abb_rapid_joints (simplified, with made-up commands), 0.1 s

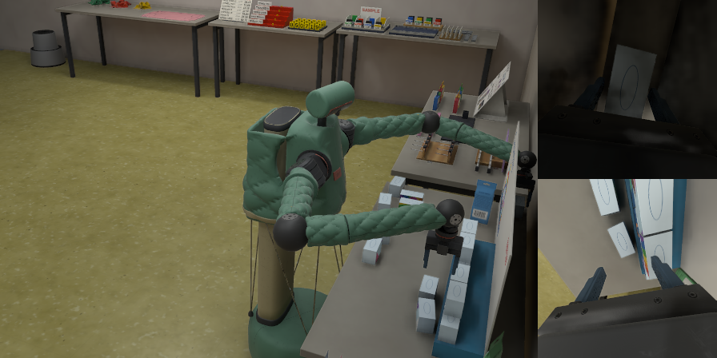R joints 126 77 -116 111 -80 95 -58, 655 -528 249, 0 0 -100, 100 0 0, 80. L joints 87 53 -95 71 -66 75 -76, 918 444 49, 0 -40 -91, -100 -1 0, 76. Torso joints 602. Base. Camera 706 -2130 1334, -34 82 -46, 92 39 1
T_ROB_R: MoveAbsJ [125.9,77.0,-116.5,110.6,-80.1,94.9,-57.6], v10, fine, tool0;
T_ROB_R: g_MoveTo 79.5;
T_ROB_L: MoveAbsJ [87.4,52.8,-95.4,71.2,-65.9,75.0,-75.9], v10, fine, tool0;
T_ROB_L: g_MoveTo 76.2;
Set_torso [602.3];
Set_base [0.0,0.0,0.0];

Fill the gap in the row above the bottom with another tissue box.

T_ROB_L: MoveAbsJ [86.6,52.6,-95.4,71.0,-66.1,74.3,-76.3], v100, fine, tool0;
